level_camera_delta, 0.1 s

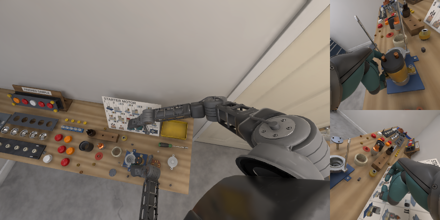R -197 854 258, 0 100 -1, -100 0 3, 5, tips 18 32 106, 18 62 108, 6 43 74, -10 40 66. L -180 960 24, -2 99 15, 99 0 10, 0, tips 11 -39 106, 26 -54 108, 6 -44 70, -10 -41 62. Base. Camera 1027, 0 90 43, 100 0 0

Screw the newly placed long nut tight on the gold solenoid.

R500500500500500500501t500500500i500500500m500500500r500500500 L499501500500500500500t496502500i502498499m500500500r500500500 B500500500
